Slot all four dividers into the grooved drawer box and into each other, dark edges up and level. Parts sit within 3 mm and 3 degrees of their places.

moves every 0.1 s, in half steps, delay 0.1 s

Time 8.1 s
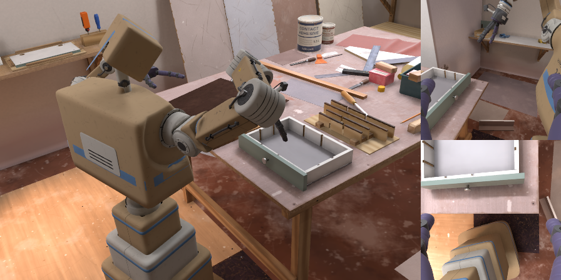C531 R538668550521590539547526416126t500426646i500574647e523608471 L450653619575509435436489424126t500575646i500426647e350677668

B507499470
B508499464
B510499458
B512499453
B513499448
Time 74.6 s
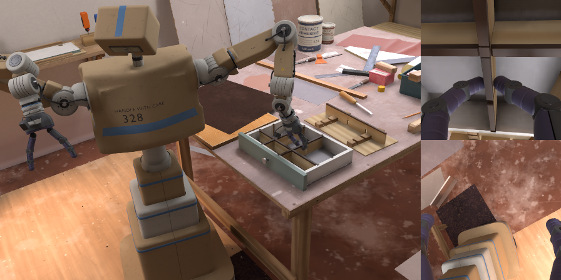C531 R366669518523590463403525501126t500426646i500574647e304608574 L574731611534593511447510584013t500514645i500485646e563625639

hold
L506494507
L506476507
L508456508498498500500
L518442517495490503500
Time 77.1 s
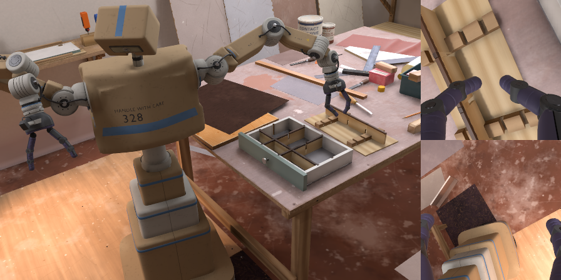C531 R366669518523590463403526501126t500426646i500574647e304608574 L625716652526593474404522482020t500518646i500482647e554634672

L556510549483468489500
L551512544485472489500
L545518537488476490500
L535524529492482493500
L525526521495488495500
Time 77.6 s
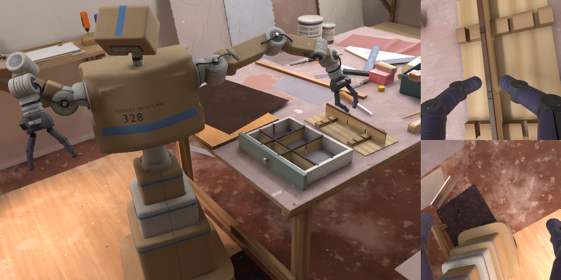C531 R366669518523590463403526501126t500426646i500574647e304608574 L638717662540586470414525456020t500518646i500482647e556644672

L516520515
hold
L505508505500498500500
hold
hold
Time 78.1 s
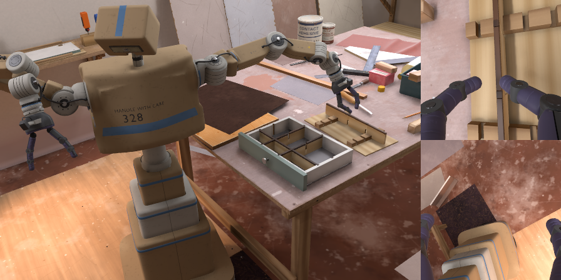C531 R366669518523590463403526501126t500426646i500574647e304608574 L639719664543585470416526453020t500518646i500482647e556645673

L507516505
L509526502
L512538497
L513548495
L514548497
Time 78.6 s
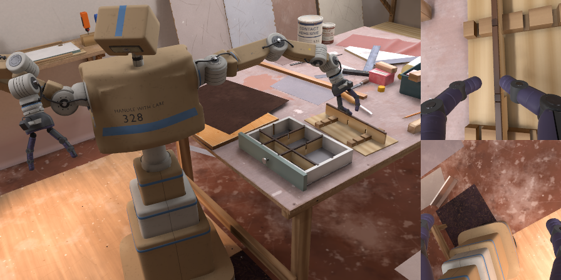C531 R366669518523590463403525501126t500426646i500574647e304608574 L640723662543585470416526453020t500518646i500482647e557649671

L512542497
L511532504
L509524504
hold
hold
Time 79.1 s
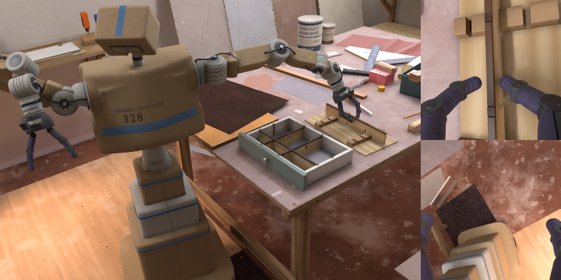C531 R366669518523590463403526501126t500426646i500574647e304608574 L641729661543585470416526453020t500518646i500482647e558653669

hold
hold
hold
L510512506
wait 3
Lt500495500i500506500
hold
Lt500495500i500506500
Lt500495500i500506500
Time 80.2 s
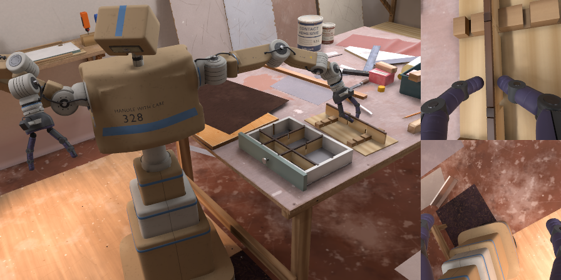C531 R366669518523590463403525501126t500426646i500574647e304608574 L641730661543585470416526453011t500514646i500486647e558653669

Lt500495500i500506500
Lt500499500i500503500
Lt500489494i500519490
L510512506t500477486i500534477
Lt500468479i500543466
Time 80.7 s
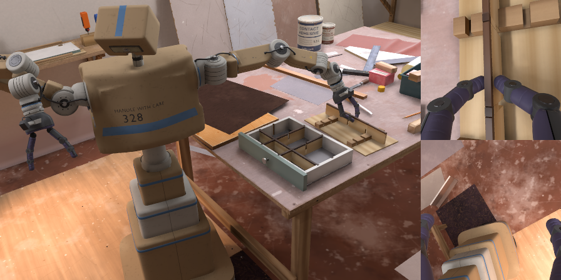C531 R366669518523590463403525501126t500426646i500574647e304608574 L641730661543585470416526453003t500511646i500491646e558653669

Lt500470480i500542468
L510504506t500470481
L508492507
L508474508i500542468
L508456507
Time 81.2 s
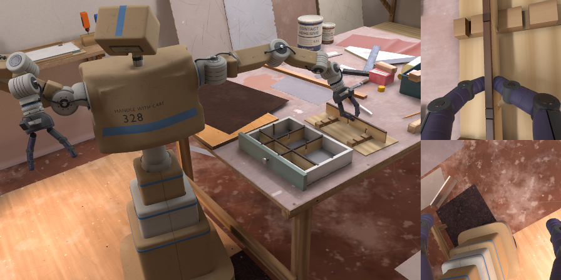C531 R366669518523590463403525501126t500426646i500574647e304608574 L641727661543585470416526453001t500509645i500491646e558651670

L508438507
L505428505
L505430503
L507444503
L507462503
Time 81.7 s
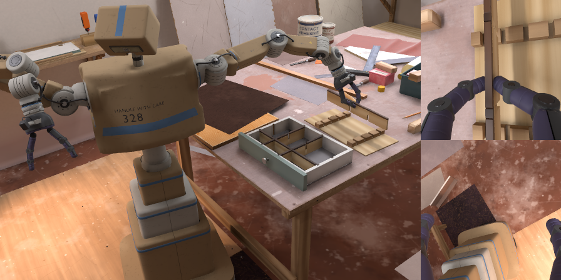C531 R366669518523590463403525501126t500426646i500574647e304608574 L641710661543585471416526453001t500509645i500491646e556640671

L507486505
hold
hold
hold
B501500500
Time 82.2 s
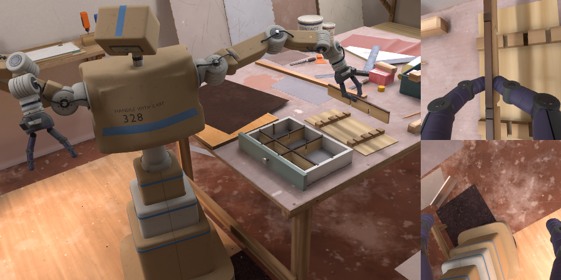C531 R366669518523590463403525501126t500426646i500574647e304608574 L641706661543585470416526453001t500509645i500491646e556639670

B505501500
B512502500
L507506503 B519502500
B525503500
B531504500
